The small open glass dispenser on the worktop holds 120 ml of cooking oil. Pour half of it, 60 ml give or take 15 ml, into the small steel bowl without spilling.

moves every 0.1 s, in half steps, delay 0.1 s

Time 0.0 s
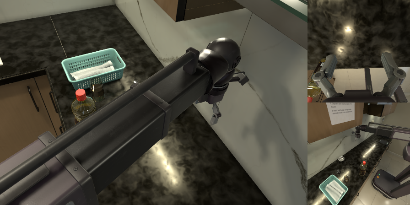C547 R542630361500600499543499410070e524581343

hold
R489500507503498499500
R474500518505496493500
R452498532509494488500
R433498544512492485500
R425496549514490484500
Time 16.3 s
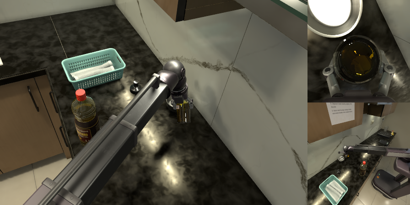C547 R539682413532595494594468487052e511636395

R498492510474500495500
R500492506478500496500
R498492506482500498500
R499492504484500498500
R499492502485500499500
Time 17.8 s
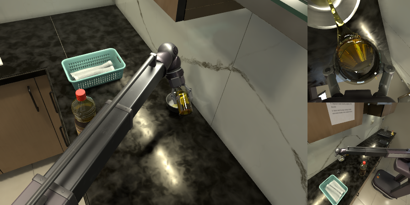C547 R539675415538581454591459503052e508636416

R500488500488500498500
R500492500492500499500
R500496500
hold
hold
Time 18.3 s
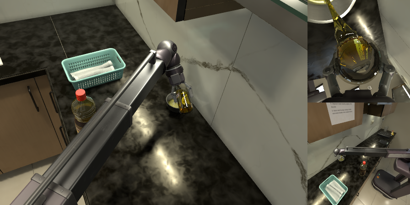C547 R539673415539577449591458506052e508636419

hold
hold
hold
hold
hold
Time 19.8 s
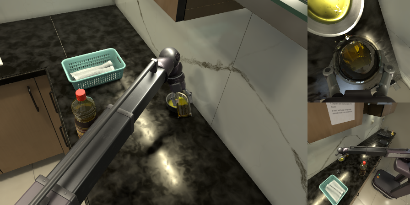C547 R539680415534591477593463493052e510636403

R501508485533500503500
R502504484532500505500
R502502484532500505500
R504500484530500505500
R501498485526500503500
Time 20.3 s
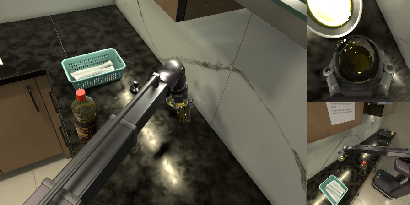C547 R539682411530595509594472482052e511636386

R502498488518500502500
R502496490512500502500
hold
R499498497502500501500
hold
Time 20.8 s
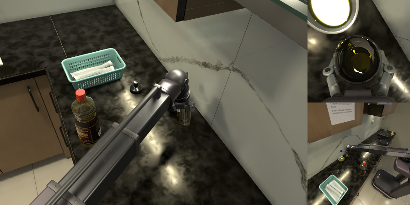C547 R540682409528594519595476479052e512636379

hold
hold
R500498500
R500488500e500490500
R500470500e500472500
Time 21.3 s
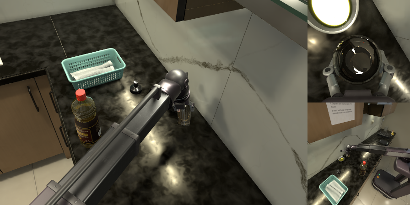C547 R540681409528594519595476479052e512635379

R500454500e498458499
R500448500e497454497
R500448500e497456497
R500454500e500456500
R501468498e500470500
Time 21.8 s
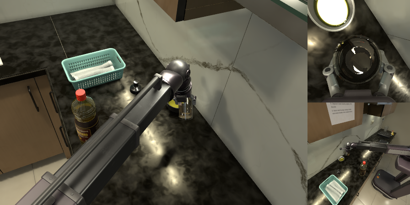C547 R540670409528594519595476479052e512623379

Re501490498
hold
hold
R498500499
hold
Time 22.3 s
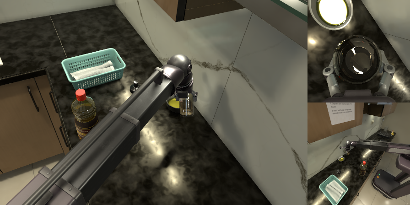C547 R540667409528594519595476479052e512621379

R495500502
R483498506504502499500
R465498513508504501500
R448496519510506502500
R435496525513508500500
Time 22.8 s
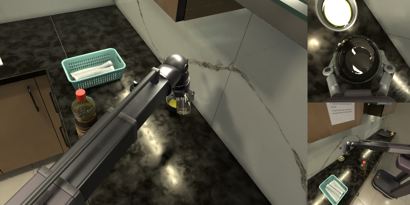C547 R534667411528593522594477476052e506621380

R421494531516510502500
R410490537520510503500
R409486539523510502500
R411486540523512500500
R411486540523512500500
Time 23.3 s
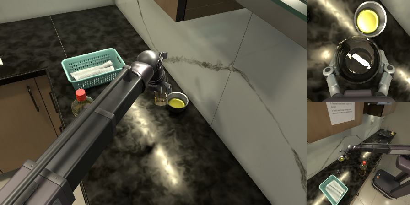C547 R512664420530589535592483464052e484621381

R411484540523512500500
R412482538523512500500
R412482536523512500500
R413482534522510499500
R414482530520510499500
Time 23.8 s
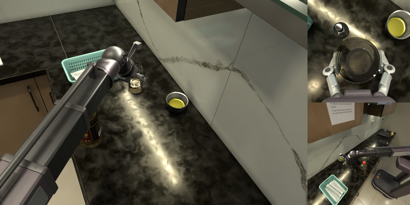C547 R488660431535579550587493450052e460621384

R414482526518512498500
R415484522516512497500
R416486520513512498500
R420490515511510500500
R430492511507508498500
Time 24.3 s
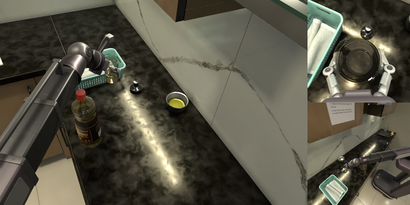C547 R462655438543570557580499440052e437621386

R443494505504508499500
R456498503503506499500
R471500502500504500500
R489500500
R498498499
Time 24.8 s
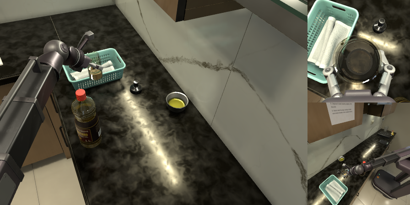C547 R452655439547569556577500436052e427621387

hold
hold
R500502500
R500510500e498512499
R500524500e498526499
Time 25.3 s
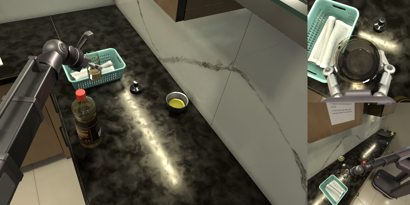C547 R452655439546569556577500436052e427622387

R500538500e500536500
R500550500e502542501
R501556498e503544503
R501554498e501544503
R500552500e502544501
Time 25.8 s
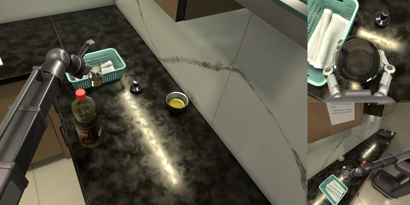C547 R452668439546570555577500436052e428633388

R500548500e500544500
R500552500e500544500
R500550500e500544500
R500550500e500544500
R500550500e498544499
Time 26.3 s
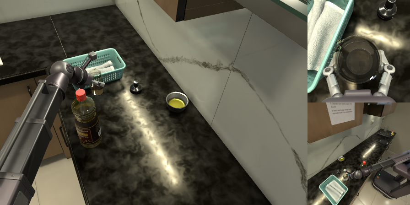C547 R452679439546570555577500436052e428646388

R498542499e497544497
R500530500e496536494
R501512498e499516497
Re501502498
hold
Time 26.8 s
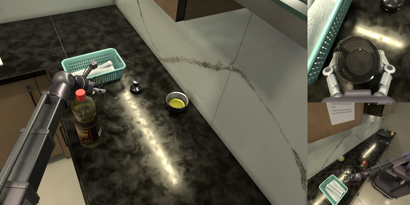C547 R452687439546569556577500436052e427653387

hold
hold
R500500500500500500518
hold
hold
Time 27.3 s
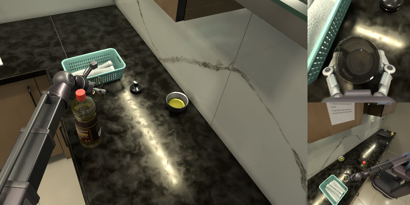C547 R452686439546569556577500436057e427653387

hold
hold
hold
R496500494
R488500487
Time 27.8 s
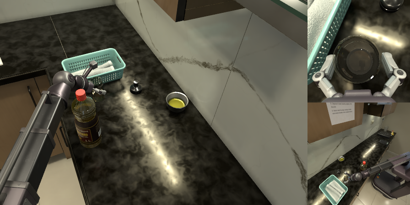C547 R452686439546569556577500436070e427653387

R479500475
R471500464
R462500452
R453500442
R447500436
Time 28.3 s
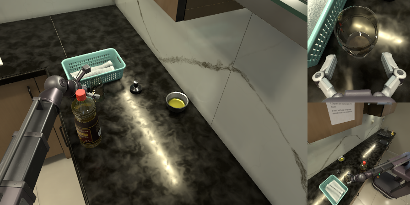C547 R444686429546569556577500436070e419653376

R446500433
R450500439
R457502448
R466502460
R477500470
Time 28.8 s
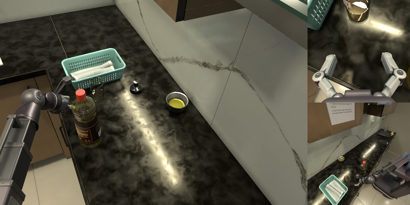C547 R431686413546569556577500436070e408653361

R485500482
hold
hold
hold
hold
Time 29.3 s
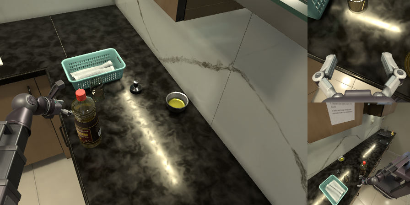C547 R428686410546569556577500436070e407653358

hold
hold
hold
hold
hold
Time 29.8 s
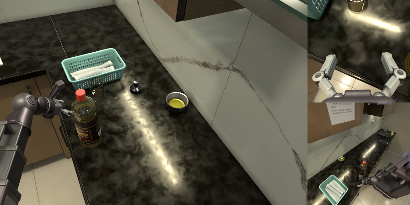C547 R428686410546569556577500436070e407653358

hold
hold
hold
hold
hold
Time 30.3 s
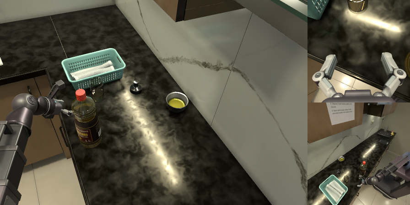C547 R428686410546569556577500436070e407653358

hold
hold
hold
hold
hold
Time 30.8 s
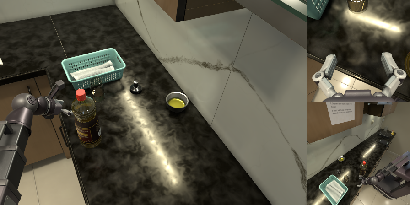C547 R428686410546569556577500436070e407653358

done
